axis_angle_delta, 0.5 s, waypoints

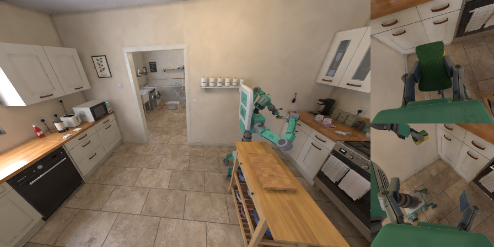R 317 -267 295, 35 71 -61, 73 -62 -31, 116. L 448 121 174, 72 0 -69, 0 -100 0, 46. Base. Camera -711 -1745 1008, -14 88 -46, 99 13 -4

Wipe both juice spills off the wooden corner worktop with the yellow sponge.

right position: 0.0 0.0 0.0
left position: 0.0 0.0 0.0; gripper: 4.5
base: 16.3 0.4 0.1
